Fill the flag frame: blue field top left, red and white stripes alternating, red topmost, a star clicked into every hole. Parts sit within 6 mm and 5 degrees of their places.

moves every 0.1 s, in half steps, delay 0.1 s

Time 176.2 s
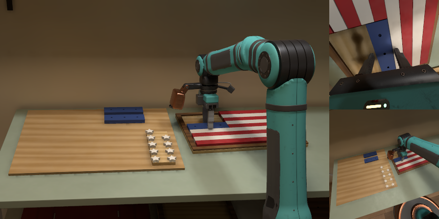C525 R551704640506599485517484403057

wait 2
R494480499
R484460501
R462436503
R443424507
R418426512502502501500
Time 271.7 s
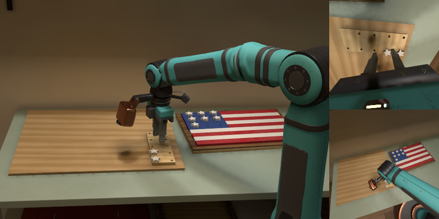C525 R503694590501600501542500409038

R495528488
hold
hold
R501498498
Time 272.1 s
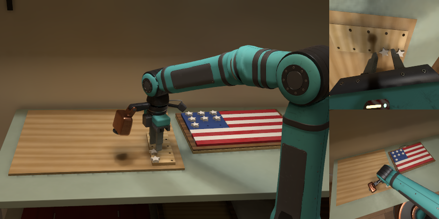C525 R501699588500600500542500409038

hold
R501500498
R503508499
R503520499
R501526498
R501524498
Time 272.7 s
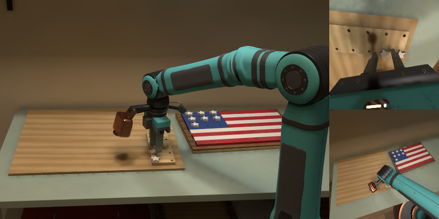C525 R502701588500600500542500409038

R501514498
R501506498
hold
hold
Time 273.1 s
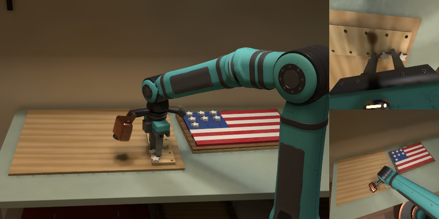C525 R501704588500600500542500409038

R501498498500500500491
hold
hold
hold
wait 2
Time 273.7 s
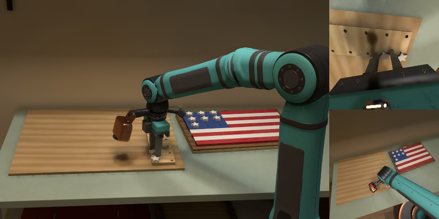C525 R501704588500600500542500409031

R503496499500500500496
hold
hold
R501498498
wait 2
R502482496
R501466498
R506450501
R512444511
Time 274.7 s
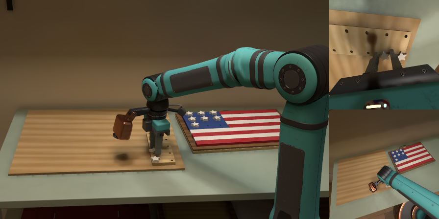C525 R502702588500600500542500409031

R530438529
R550436548
R569444567
R581458579500498500500
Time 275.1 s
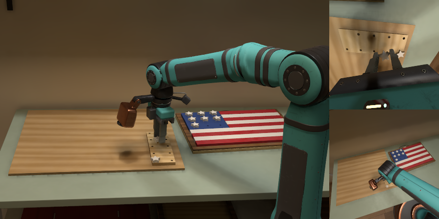C525 R506692593500600500542500409031

R588474587501496498500
R591486589501496498500
R593492590501496498500
R593496590
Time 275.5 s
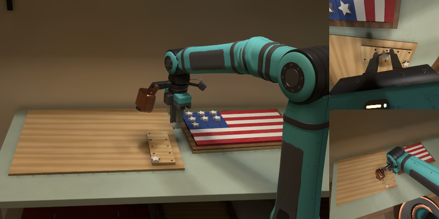C525 R520687607500600500543500410031

R592500592501496498500
R592506592501496498500
R591512591
R589524586503498499500
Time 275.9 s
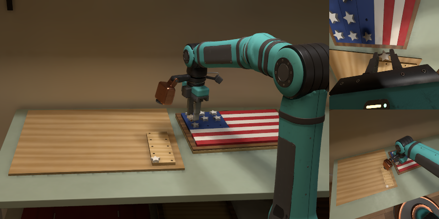C525 R536687624500600499546499411031

R576536575503498499500
R560546558
R538546535
R520540517
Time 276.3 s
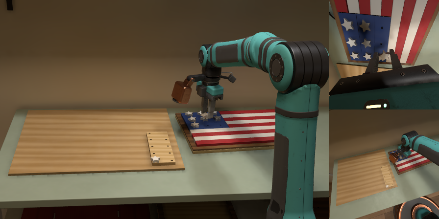C525 R550692637500600500547500412031

R507524504
hold
hold
R501498498500500500490
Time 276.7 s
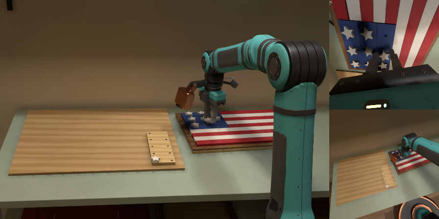C525 R553698640501600500547500412031

hold
hold
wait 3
R501500498
R501504498
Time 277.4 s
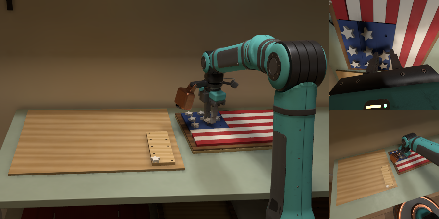C525 R553698640501600500547500412031

R501508498
R501510498
R501512498
R501512498
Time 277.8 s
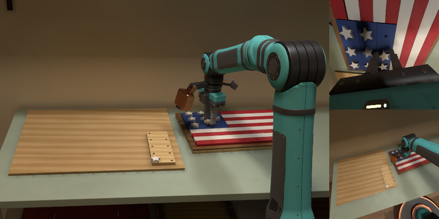C525 R552700640501600500547500412031

R501512498
R501512498
R501510498
R501510498
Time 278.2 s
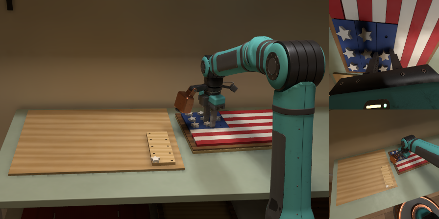C525 R552702640501600500547500411031

R501514498
R501498498
hold
hold
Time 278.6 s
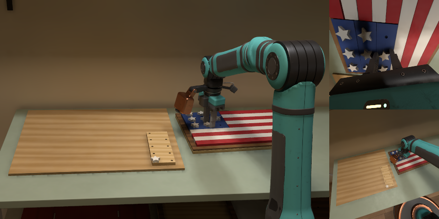C525 R552703640501600500547500412031

hold
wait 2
R501496498500500500510
R501496498500500500507
hold
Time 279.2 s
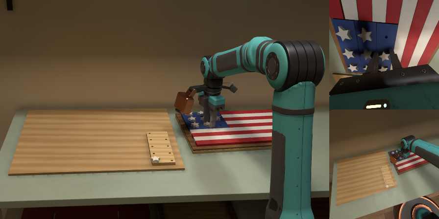C525 R552703640501600500547500412032

hold
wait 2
R500482496
R497464489
R484440474
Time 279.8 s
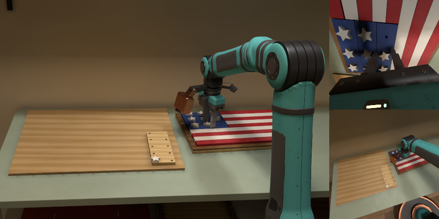C525 R552702640501600500547500412038

R468430457
R450430434
R437442416
R430460404500502500500
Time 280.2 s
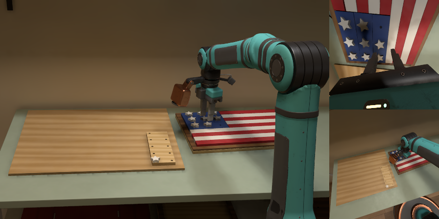C525 R547692634501600500547500412038

R426476399499504502500
R425488397499504502500
R423494396499504502500
R421498395
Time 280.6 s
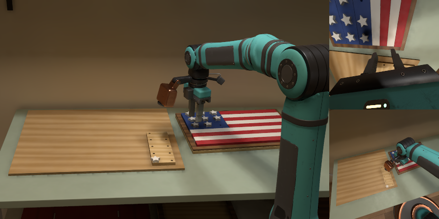C525 R534686617501600501545500411038

R421498395499504502500
R423502396
R423504396499504502500
R422514397
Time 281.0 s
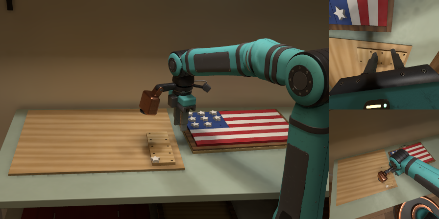C525 R520686599501600501543500410038

R425526401499502502500
R436540414499502502500
R450550432
R468550457
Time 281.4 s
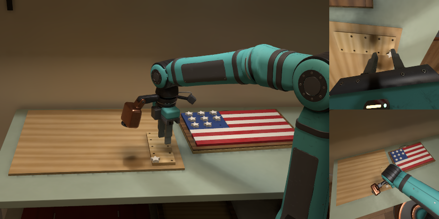C525 R507691582501600501542500409038

R485544477
R496526491
hold
hold
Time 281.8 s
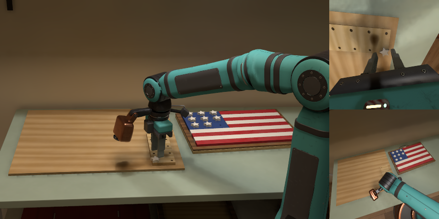C525 R503699576500600500541500409038

hold
R501508498
R501520498
R501526498
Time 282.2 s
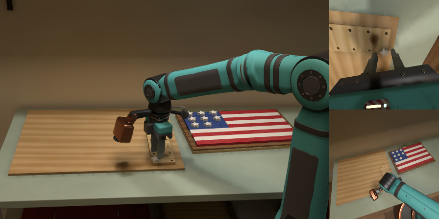C525 R503700576500600500542500409038

R501524498
R501516498
hold
hold
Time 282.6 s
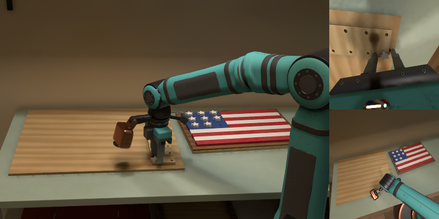C525 R503704576500600500542500409038

hold
R503498499500498500491
hold
hold
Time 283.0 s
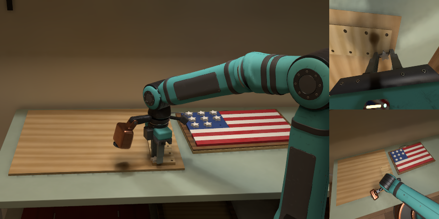C525 R503704576500600500542500409032

hold
R501498498500502500496
hold
hold
hold
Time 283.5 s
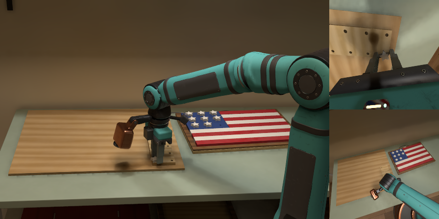C525 R503704576500600500542500409031

hold
hold
R502498496
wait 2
R501482498
R503464499
R507448504
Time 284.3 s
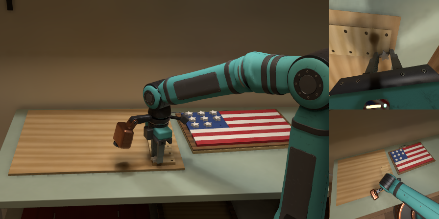C525 R503703576500600500542500409031

R516442513
R534436535
R556434558
R575444577500498500500
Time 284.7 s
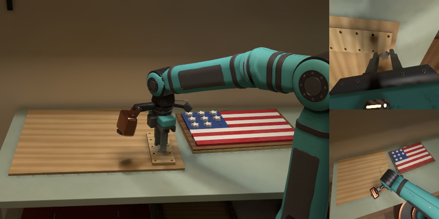C525 R506693580500600500542500409031

R586460587
R591478594501496498500
R594490597
R595496600501496498500
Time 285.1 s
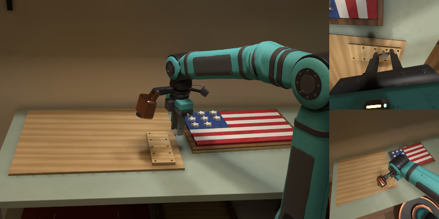C525 R521687595499600499543500410031

R596498598
R596498598503496499500
R596498598
R596500598
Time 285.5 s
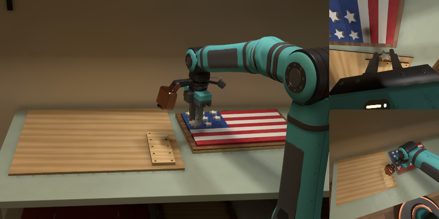C525 R538686613499600499545500411031

R596504598501498498500
R594512597501496498500
R591522595
R581536584
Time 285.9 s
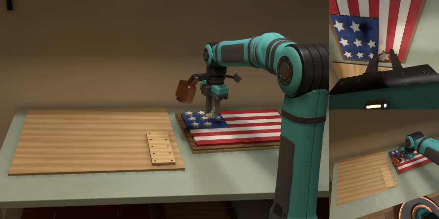C525 R554688630499600500546500411031

R567546568
R544548542
R521542520
R508526506
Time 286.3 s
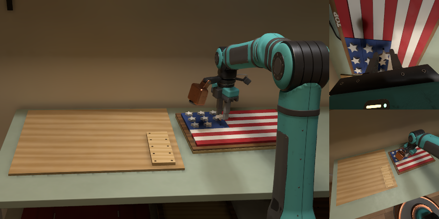C525 R565696642500600500547500412031

R503512499
hold
R501498498500500500490
hold
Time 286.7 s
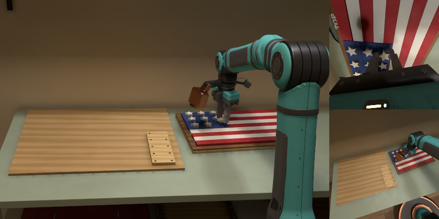C525 R565698642500600500547500412031

hold
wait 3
R501500498
R499504497
R499510497
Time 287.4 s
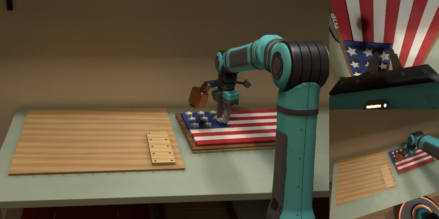C525 R565698642500600500547500412031

R499512497
R501512498
R501510498
R501512498
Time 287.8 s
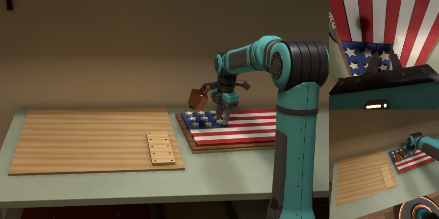C525 R565700642500600500547500412031

R501498498
hold
hold
hold
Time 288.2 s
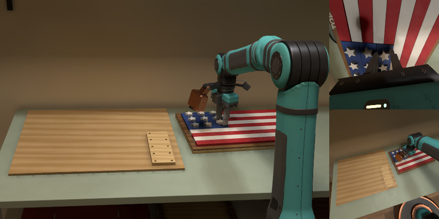C525 R565701642500600500547500412031

hold
hold
R501492498
R501488498
R501488498
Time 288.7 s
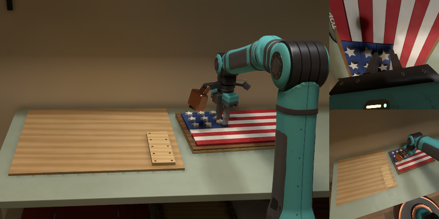C525 R565700642500600500547500412031

hold
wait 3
R501498498501500498500
R503498499503500495500
R503500499504500493500
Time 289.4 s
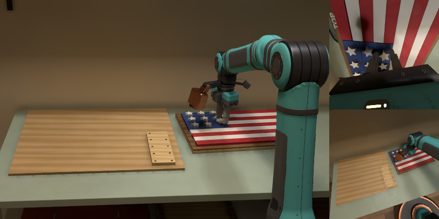C525 R565699642501600500547500412031

R503504499
R501508498
R501510498
R502510496
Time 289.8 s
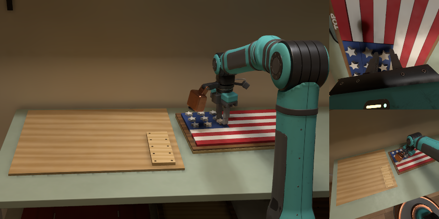C525 R565700642504600501547500412031

R502510496
R502510496
R501510498
R501510498
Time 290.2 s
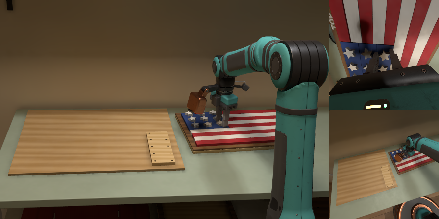C525 R565702642504600502547500412031

R501514498
R501498498
hold
hold
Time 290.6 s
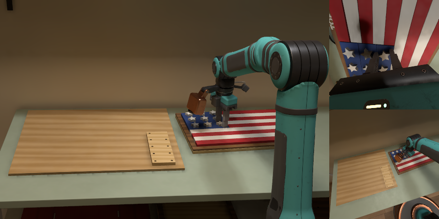C525 R565703642504600502547500412031

hold
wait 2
R502496496500500500510
R502496496500500500507
hold
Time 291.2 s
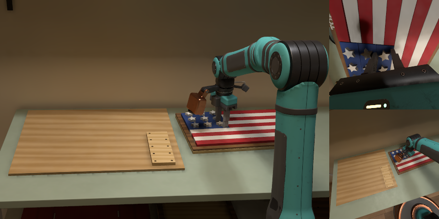C525 R565703642504600502547500412040

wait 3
R501482498
R502462496
R507434490
R513414480500500500540
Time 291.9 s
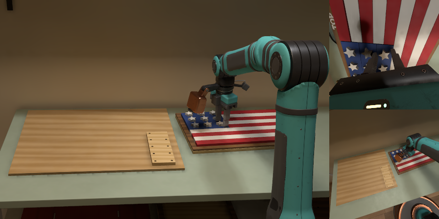C525 R565700642504600501547500412038

R524404461500500500540
R535406439500500500540
R545420420500500500536
R551434409
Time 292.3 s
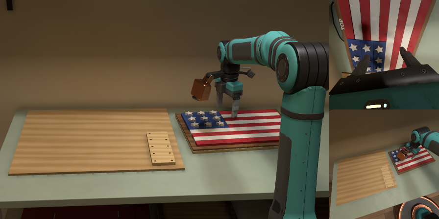C525 R568685636504600502547500412092

R556444403
R559448402
R556452403
R551456409
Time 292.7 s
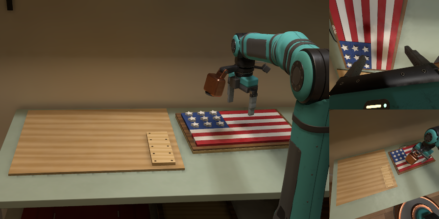C525 R578675620504600502547500412110

R542466427
R529476447
R517486471
hold
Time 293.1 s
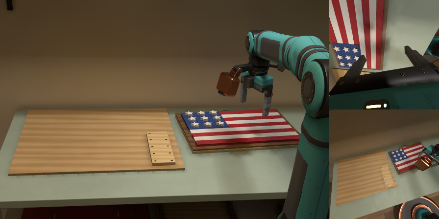C525 R585668607504600502547500412110

hold
hold
hold
hold
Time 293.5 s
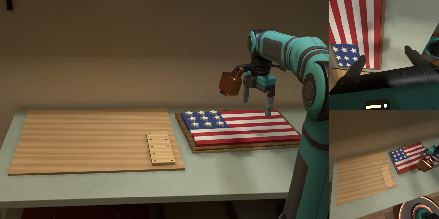C525 R586668605504600501547499412110

hold
hold
hold
hold
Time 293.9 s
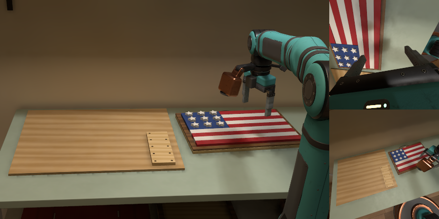C525 R586668605504600501547499412110

hold
hold
hold
hold
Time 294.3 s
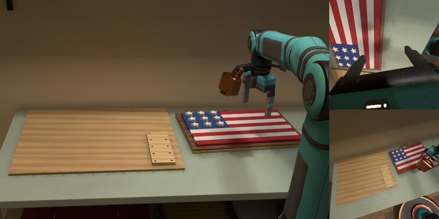C525 R586668605504600501547499412110

done
